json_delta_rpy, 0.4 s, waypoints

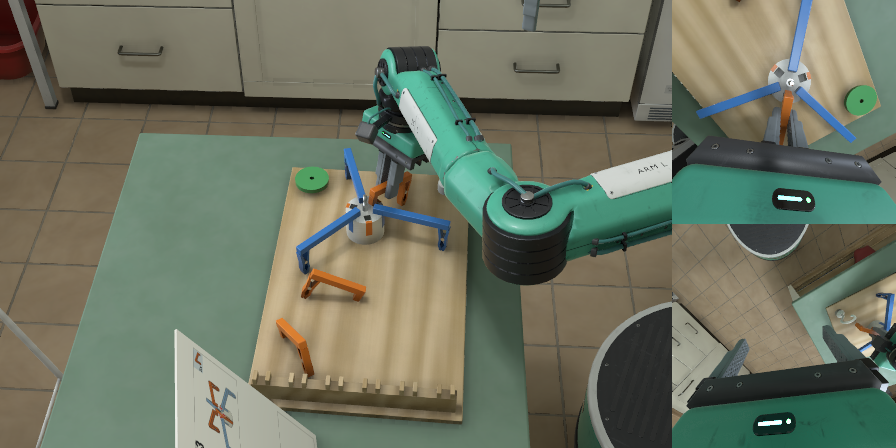R 498 20 1118, 0 0 -100, 0 100 0, 110. L 636 303 916, 8 19 -98, 92 -38 0, 11. Camera 193 1358 2032, 31 -62 -72, -90 -42 -3

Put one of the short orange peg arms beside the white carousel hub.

{"right": {"position": {"x": 0.2, "y": 0.5, "z": -0.1}}, "left": {"position": {"x": -0.7, "y": -0.8, "z": -10.2}, "grip": 0.00}}
